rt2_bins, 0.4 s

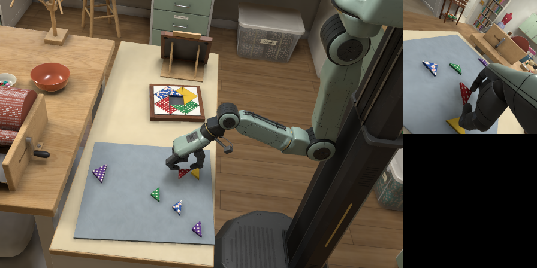R 472 52 53, 1 -1 -100, 97 22 1, 21, tips 22 28 129, 23 83 131, 8 53 80, -13 50 71. Base. Camera 514 1056 1169, -6 -73 -68, -99 -4 13

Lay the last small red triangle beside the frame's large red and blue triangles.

0 141 58 125 129 132 27 217 128 128 128 128 128 128 128 128 128 128 128 128 128 128 128
